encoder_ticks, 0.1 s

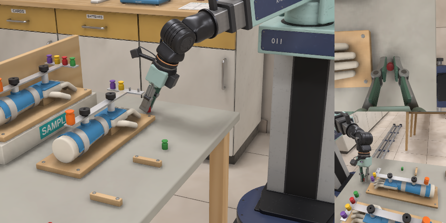R joints 28 79 33 33 -25 -69 -111, 504 -344 11, 0 -44 -90, -100 1 0, 13. Torso joints 615. Camera 1678 291 516, -84 -41 -37, -43 90 -2
2369,2952,33,33,1768,1267,786,13,615

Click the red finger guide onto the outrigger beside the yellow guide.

2367,2994,32,32,1773,1229,771,0,615
